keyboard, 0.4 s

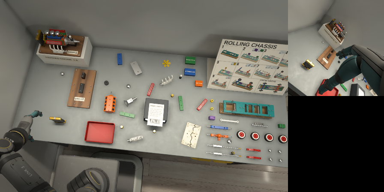R -426 847 150, 0 100 0, 9 0 100, 81, tips 13 -10 103, 18 89 104, 3 90 105. Base. Camera 1153, 0 95 31, 100 0 0

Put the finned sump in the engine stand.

B 16 35 -0.9
